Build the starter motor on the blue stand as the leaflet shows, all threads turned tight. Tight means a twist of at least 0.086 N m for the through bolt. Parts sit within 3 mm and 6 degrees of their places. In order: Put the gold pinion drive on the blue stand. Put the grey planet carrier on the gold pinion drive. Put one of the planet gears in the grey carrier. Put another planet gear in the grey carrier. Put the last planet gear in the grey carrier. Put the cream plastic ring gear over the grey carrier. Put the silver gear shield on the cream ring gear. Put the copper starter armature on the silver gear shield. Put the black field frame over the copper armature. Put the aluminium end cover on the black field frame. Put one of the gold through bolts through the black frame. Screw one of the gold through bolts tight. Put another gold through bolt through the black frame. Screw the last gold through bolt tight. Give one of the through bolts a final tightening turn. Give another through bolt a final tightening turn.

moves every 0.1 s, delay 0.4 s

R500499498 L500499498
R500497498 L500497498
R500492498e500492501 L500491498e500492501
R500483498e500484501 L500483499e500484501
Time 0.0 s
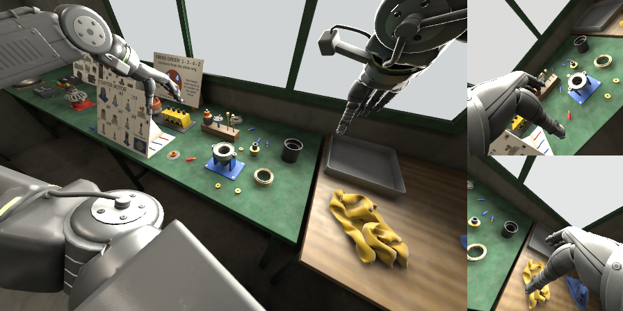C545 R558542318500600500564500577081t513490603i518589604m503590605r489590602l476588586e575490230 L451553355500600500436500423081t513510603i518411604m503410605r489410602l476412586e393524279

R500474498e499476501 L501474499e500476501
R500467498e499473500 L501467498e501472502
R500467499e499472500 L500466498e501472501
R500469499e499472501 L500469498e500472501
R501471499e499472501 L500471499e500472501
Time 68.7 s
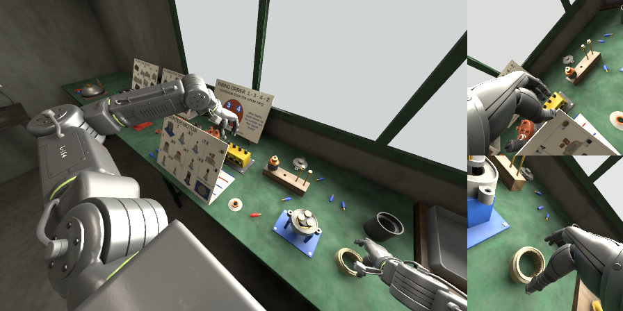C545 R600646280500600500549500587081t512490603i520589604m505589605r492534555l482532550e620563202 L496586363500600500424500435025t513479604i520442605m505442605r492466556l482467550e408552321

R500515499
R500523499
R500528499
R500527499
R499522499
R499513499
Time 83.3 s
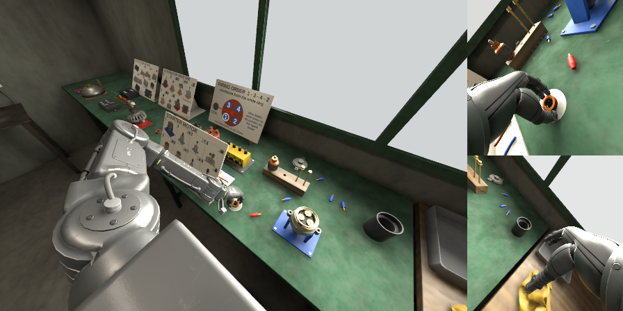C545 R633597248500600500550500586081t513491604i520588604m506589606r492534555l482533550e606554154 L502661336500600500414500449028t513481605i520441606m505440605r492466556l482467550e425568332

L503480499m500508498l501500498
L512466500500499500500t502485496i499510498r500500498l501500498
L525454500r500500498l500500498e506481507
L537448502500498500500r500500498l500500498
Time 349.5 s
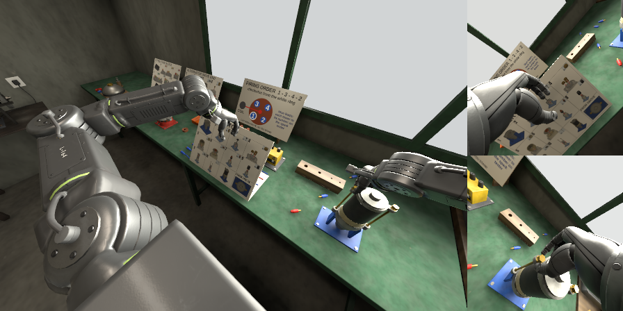C545 R597605319500600500557500582010t513523605i513555605m506537562r492534555l482533549e607530234 L496586363500600500424500436034t512484605i520438605m505437606r492466555l482467550e408552320

hold
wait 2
Rt500505500i500495500
hold
Rt500505500i500495500
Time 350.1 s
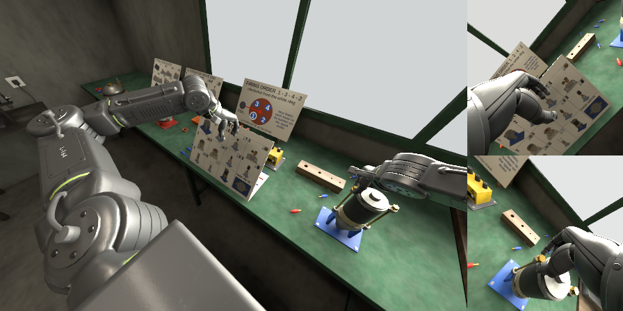C545 R597605319500600500556500583010t513523605i513555605m506537562r492534556l482533550e608530233 L496586363500600500424500436034t512484605i520438605m505437606r492466555l482467550e408552320

Rt500505500i500496500
Rt500505500i500499500
Rt501509497i502489496r500500499
Rt502519492i504479491m500500497r500500497l500500498
Rt503526486i506472485l501500498
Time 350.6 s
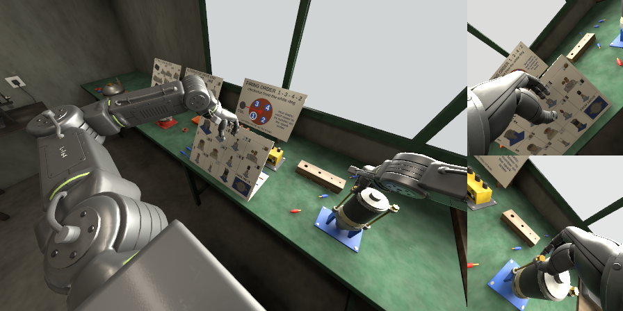C545 R597605319500600500556500583004t513528605i513551606m506537562r492534556l482533550e608530233 L496586363500600500424500436034t512484605i520438605m505437606r492466555l482467550e408552320

R500499498500504500500t503526487e497497503
R500499498500511500500t503527487m500500497r500500498l501501498e494497508
R500499497500518500500t503526488r500500498
R501499497500523500500m500500497r500500498l500500498
R501499497500525500500
R501499496500525500500m500500498r500500498l500500498
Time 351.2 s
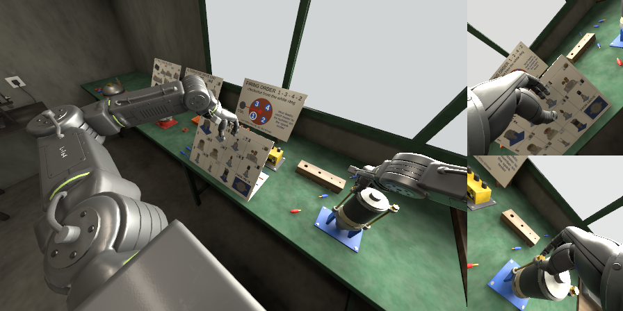C545 R597605319500600500557500582001t513530604i513549605m506537559r492534553l483533548e608530233 L496586363500600500424500436034t512484605i520438605m505437606r492466555l482467550e408552320

R501499495500525500500e488499517
R501499495500525500500t507526488i505474487m500500498r500500498l500500498
R501499494500526499500
R501499493500526499500e486499518
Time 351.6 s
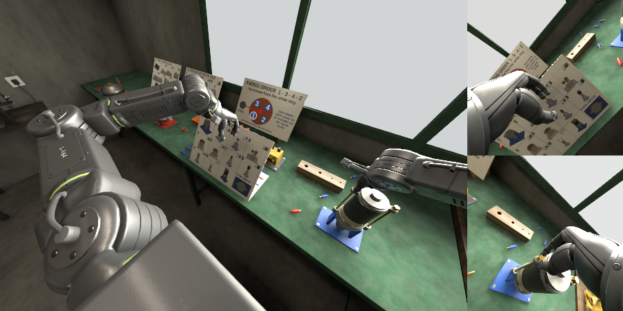C545 R598604318500600500575500566001t511530604i513549605m506537556r492534551l482533546e606529236 L496586363500600500424500436034t512484605i520438605m505437606r492466555l482467550e408552320

R501499493500522500500t509526487m500501498r500501499l500501499e486497516
hold
Rt511526487
hold
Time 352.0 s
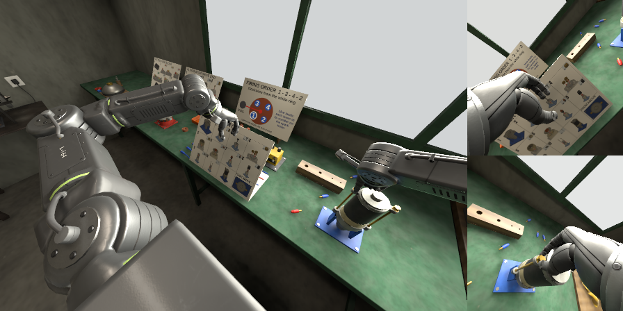C545 R598604318500600500590500543000t509530604i514549605m506537554r492534549l482533544e602528241 L496586362500600500424500436034t512484605i520438605m505437606r492466555l482467550e408552319

Rt512526488r499501499l500501500
hold
Rt509520492i502479491
R499499499500500500500t500506498i502494498r501500500
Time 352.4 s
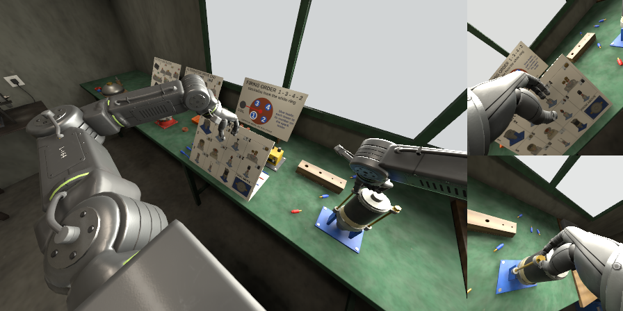C545 R598604317500600501596500529000t508531603i515549605m506538552r492535548l482534543e599527244 L496586362500600499424500436034t512484605i520438605m505437606r492466555l482467550e408552319

Rt495498500i500503501r501499501l500499500
Rt495497500i500504500
Rt497496500i500503500
Rt499496500i500502500
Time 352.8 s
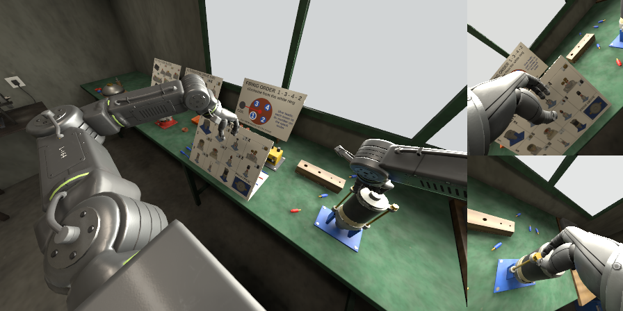C545 R598604317500600501596500528000t513532604i514547605m506538552r491535547l482535543e599527246 L496586363500600500424500436034t512484605i520438605m505437606r492466555l482467550e408552321

Rt501494500i500504500m500500502r500500501l501500501
Rt502495501i499504500m500499505r500500503l501499503
Rt503497501m500498506
Rt503498501i499501500m499499506r499499505l500499505
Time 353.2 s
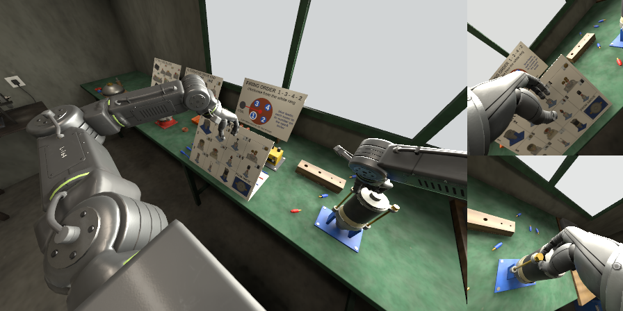C545 R598604317500600500596500528003t508529604i514552606m506538552r492534548l481534543e599527245 L496586363500600500424500436034t512484605i520438605m505437606r492466555l482467550e408552320

R500499499500499500500m499500505
R500499500500493500500i498500500m500500502r500500504
R500499502500483500500m500500502r500500502
R500499502500466500500i499500500l500500501
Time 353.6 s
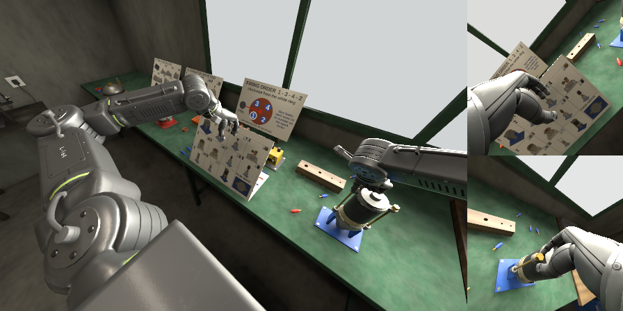C545 R598604317500600500596500528009t511524604i514555606m506537557r492534551l482533546e599528245 L496586363500600500424500436034t512484605i520438605m505437606r492466555l482467550e408552320

R499499501500454500500m500500502e520499473
R500499499500460500500
hold
R500500498501490500500
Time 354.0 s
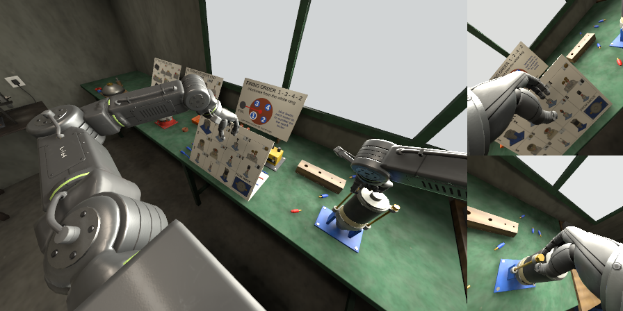C545 R598604318500600500593500538010t512523605i512556606m505536561r492534555l482533549e599527245 L496586363500600500424500436034t512484605i520438605m505437606r492466555l482467550e408552320

hold
hold
hold
hold
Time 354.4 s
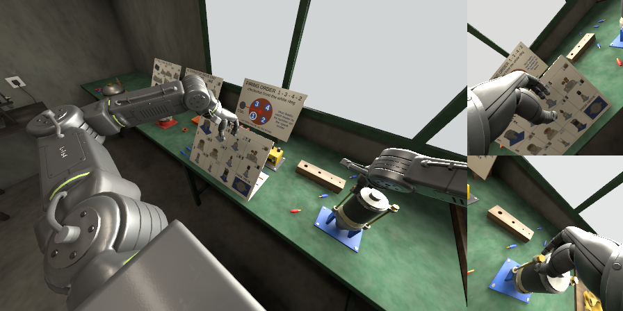C545 R597605319500600500571500570010t512523605i512556606m505536562r492533555l482533550e604527238 L496586363500600500424500436034t512484605i520438605m505437606r492466555l482467550e408552321

hold
hold
R500488499t500499500i500501500
R501478497500499500500
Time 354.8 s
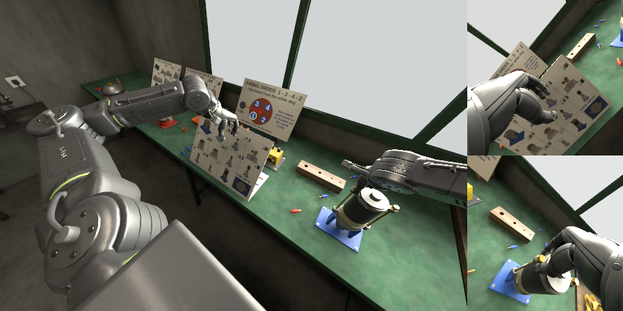C545 R598605319500600500570500571010t512523605i512556606m505536562r492533555l482533550e605528237 L496586363500600500424500436034t512484605i520438605m505437606r492466555l482467550e408552320

R509473491500495500500
R518477483500490500500
R529486475500485500500t501500500e522504458
R536494470500481500500e525512451
R538501468500479500500
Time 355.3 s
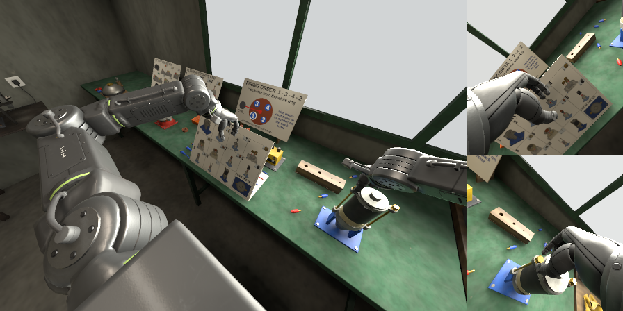C545 R598602318500600500570500571011t512523605i512556606m505536563r492533555l482533550e605526236 L496586363500600500424500436034t512484605i520438605m505437606r492466555l482467550e408552320

R536505470500479500500
R529505475500482500500e515517463
R522505480500487500500e512519472
R513503487500492500500
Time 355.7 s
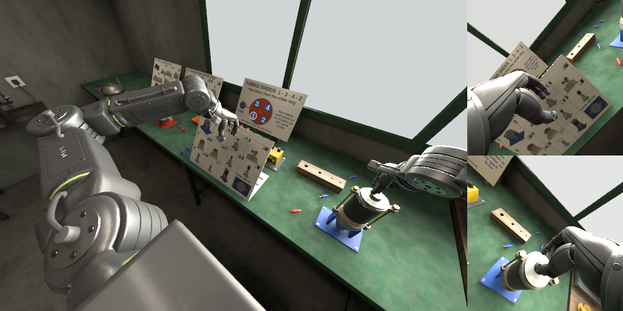C545 R605596313500600500559500581012t513522605i512557606m505536563r492533555l482533550e611526224 L496586363500600500424500436034t512484605i520438605m505437606r492466555l482467550e409552320

hold
hold
hold
R500499499
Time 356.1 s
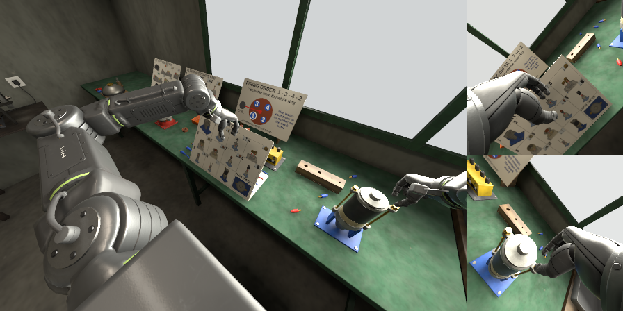C545 R615598304500600500541500591012t513522605i512557606m505536563r492533555l482533550e616531211 L496586363500600500424500436034t512484605i520438605m505437606r492466555l482467550e408552321

hold
hold
hold
R500507498t500501500i500499500
R501513498
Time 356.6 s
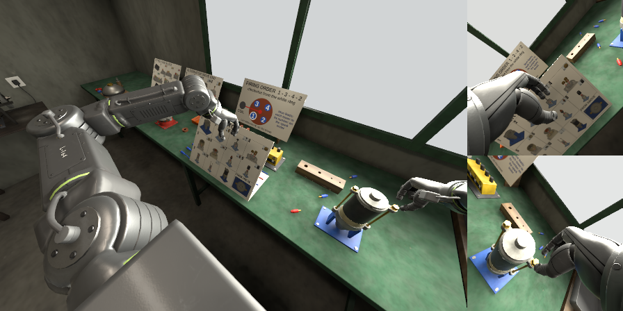C545 R617599303500600500538500593012t513522605i512557606m505536563r492533555l482533550e617533209 L496586363500600500424500436034t512484605i520438605m505437606r492466555l482467550e408552320

R501518498
R501516499
R500511499
hold
hold
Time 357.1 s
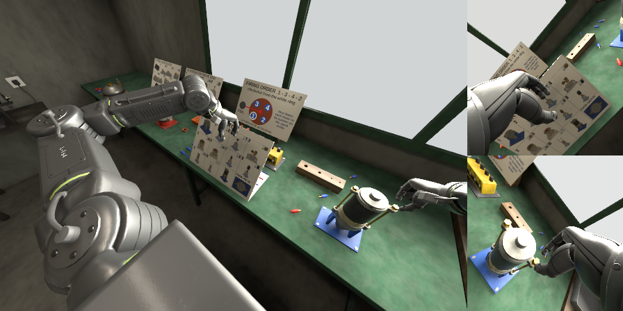C545 R617600303500600500538500592011t513523605i513556606m505536563r492533555l482533550e617534209 L496586363500600500424500436034t512484605i520438605m505437606r492466555l482467550e408552320

R499500498
hold
hold
R500500499
